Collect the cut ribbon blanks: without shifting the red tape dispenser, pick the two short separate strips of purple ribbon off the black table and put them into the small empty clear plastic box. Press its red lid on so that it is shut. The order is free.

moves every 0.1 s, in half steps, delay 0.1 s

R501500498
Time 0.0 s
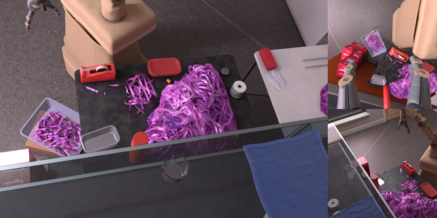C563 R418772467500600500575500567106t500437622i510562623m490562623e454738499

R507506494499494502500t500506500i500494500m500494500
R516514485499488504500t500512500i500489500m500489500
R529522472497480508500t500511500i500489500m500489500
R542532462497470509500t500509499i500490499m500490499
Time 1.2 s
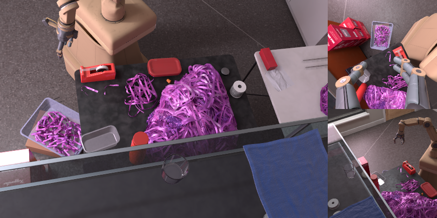C563 R441792445484598486519517597050t500463622i510528623m490528623e472731502

R540534461494466511500t500509500
R540534461494464511500t500503499i500496499m500496499
R539534463494464511500t500515497i500487497m500487497
R537534463494466511500t500504500i500499500m500499500
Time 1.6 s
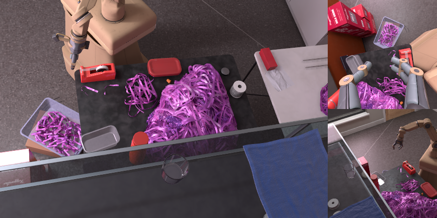C563 R450800437480595477490521597035t500473621i510522622m490522622e474731499

R537532463494466511500t500510498i500494499m500494499
R537532464494464511500t500497501i500506501m500506501
R537532464494464511500i500505501m500505501
R537532464496464511500
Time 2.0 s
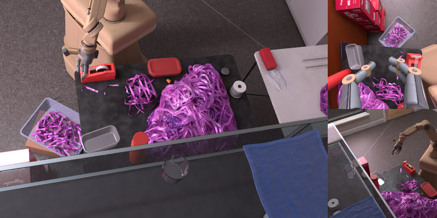C563 R458807429479592468462523590031t500476621i510522623m490522623e477733495

R535532464496466511500
R534532466494466511500
R534530466494464511500
R534530466494464511500
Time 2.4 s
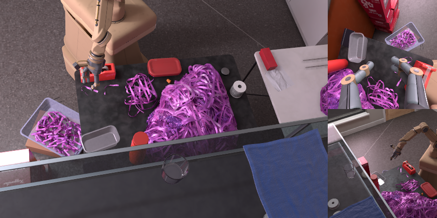C563 R466814421481589459438521575035t500475622i510525623m490525623e479736489

R532530465494464511500
R531528467494466511500
R531528469496466511500
R531528469497464509500
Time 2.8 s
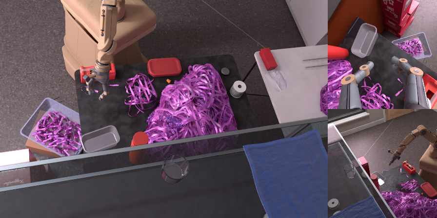C563 R473821413485586451418517555035t500475622i510525623m490525623e481741484

R531528467494464511500
R529528468494466511500
R528526470494466511500
R528526470494464511500
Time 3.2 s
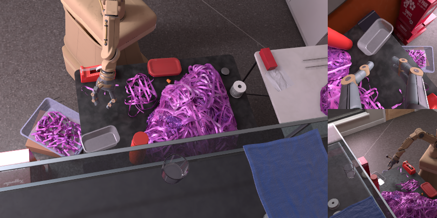C563 R480827406492583445405511530035t500475622i510525623m490525623e483746479

R528526470496464511500
R526524469496466511500
R526524469494466511500
R526524469494464511500
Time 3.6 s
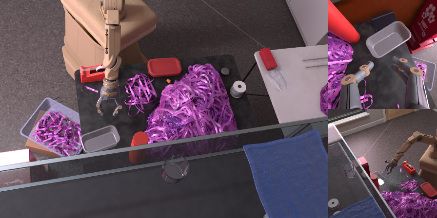C563 R486832399500581441400503503035t500475622i510525623m490525623e484753474

R524524470496464511500
R526522471496464511500
R526522471494464511500
R526522471494464511500
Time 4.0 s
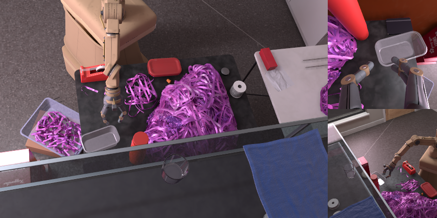C563 R492838392510579439403494476035t500475622i510525623m490525623e484761470

R522518474497468509500
R516512480497476508500
R509506488496486505500
R504502495497494501500
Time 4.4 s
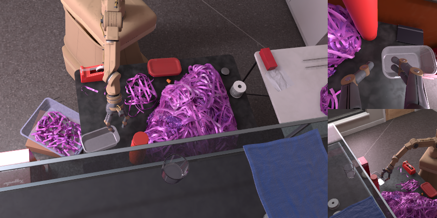C563 R495841388516578440410487459035t500475622i510525623m490525623e484768468

hold
hold
R496516499502500501500t500503500i500497500m500497500
R493534495504500501500t500504500i500495500m500495500
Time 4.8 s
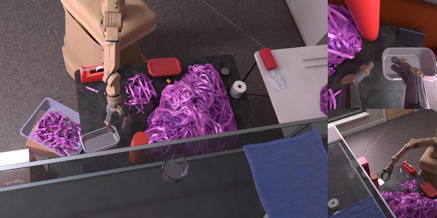C563 R495842388516578440410487458035t500475622i510524623m490524623e484769467

R495538492504502501500t500504500i500495500m500495500
R499536491t500504500i500495500m500495500
R499532491t500504500i500495500m500495500
R499526491t500504500i500495500m500495500
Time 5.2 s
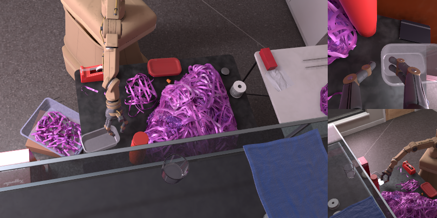C563 R494850386516580441410487459023t500480622i510518623m490518623e483778466

R500516494t500504500i500495500m500495500
Rt500504500i500495500m500495500
Rt500504500i500495500m500495500
Rt500504500i500495500m500495500
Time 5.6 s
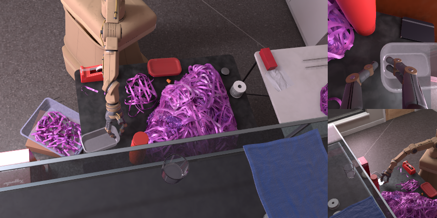C563 R494852386515580441410487459013t500485622i510513623m490513623e483782465

Rt500504500i500495500m500495500
Rt500504500i500495500m500495500
Rt500504500i500495500m500495500
R500500500502498501500t500504501i500494500m500495500
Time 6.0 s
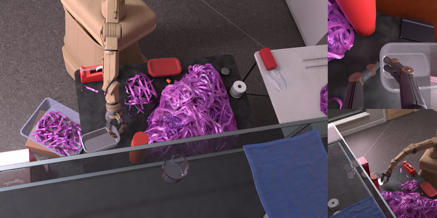C563 R494852386515580441410487459003t500490622i510508624m490507623e483781465

R500500504502496501500t500504501m500495500
R498500510500494500500t500500499i500498499m500499499
R495502519500486500500t500504498i500496498m500497498
R491502531500480500500t500506496i500495497m500495497
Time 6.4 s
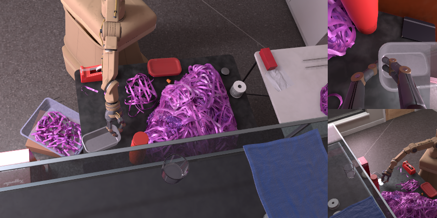C563 R494852388519580443413487453000t500491622i510505624m490505623e482779466

R487500540500474500500t500506497i500496498
R485500548500468500500i500496498
R483500551500464500500
R485500552500464500500
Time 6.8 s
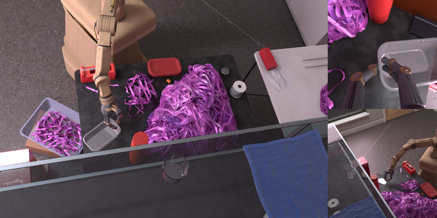C563 R491852398532580448425487435000t500491622i510505623m490505623e476771467

R484500554500462500500
R484500554500462500500
R485500552502464501500
R488500551502466501500
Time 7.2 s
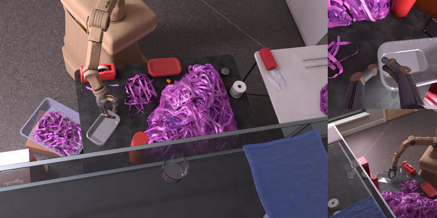C563 R488852410545579459446487417000t500491622i510505623m490505623e470768469

R489500543500470500500
R490502533500476500500
R494502521502484501500
R497500514502490501500
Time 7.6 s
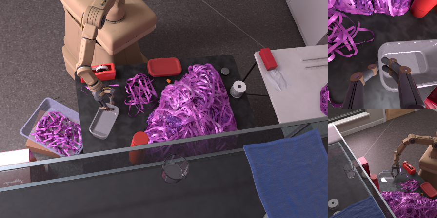C563 R486852418551579467462487408000t500491622i510505623m490505623e466767470

hold
hold
hold
R500496500t500503499i500498499m500497499
R497488501t500501500i500499500m500500501
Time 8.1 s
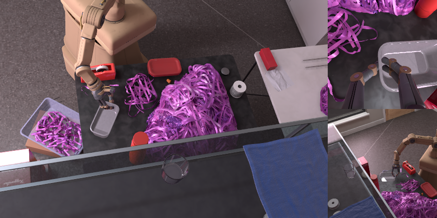C563 R486852419552580469464487408000t500491622i510505623m490505623e466766470

R496472505500496504500t500499500i500501500m500501500
R493456508502490507500t500498500i500502500m500502500
R491444514503482510500t500497499i500502499m500502499
R489438517502476511500t500497500i500502500m500503500
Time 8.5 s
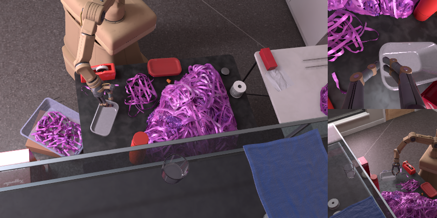C563 R484844420550582472469487406003t500490622i510507624m490507623e466759473

R491458518504472512500t500491500i500510500m500510500
R494484517505468510500t500484500i500515500m500515500
R494496517505468510500t500482500i500515500m500515500
R496500518505468510500t500491500
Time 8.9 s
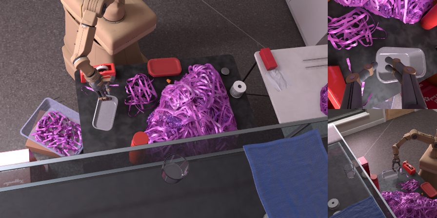C563 R482837425548587485492487401025t500478622i510517623m490517623e467756474

R496500516503466510500t500499500
R496500518502466511500t500503500
R498500518502468511500
R498500518500468511500
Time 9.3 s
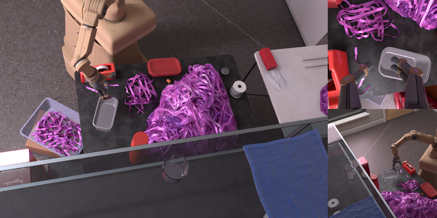C563 R481837429542591499519490402037t500473622i510525623m490525623e469757473

R498500518500468511500
R498500518500468511500
R496500518498466512500
R498500518498466512500
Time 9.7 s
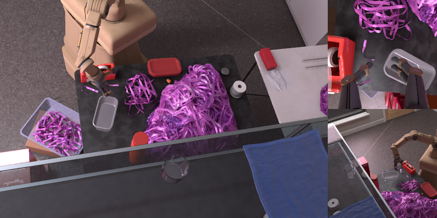C563 R480837434533594508543492410036t500474622i510525623m490525623e471755474

R498500518498468510500
R498500518498468510500
R497500520496468511500
R497500520496468511500
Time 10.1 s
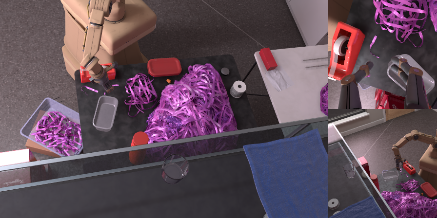C563 R479837438523597513565495424036t500474622i510525623m490525623e474752475

R498500518497466509500
R495500519495466509500
R497500520492468510500
R498504518492470510500
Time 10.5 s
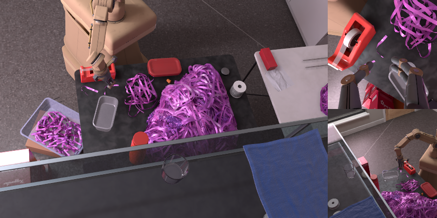C563 R478837443512598513583497444036t500474622i510525623m490525623e476748478

R496528518495472509500
R497552514496476505500
R499554508497486503500
R501546503
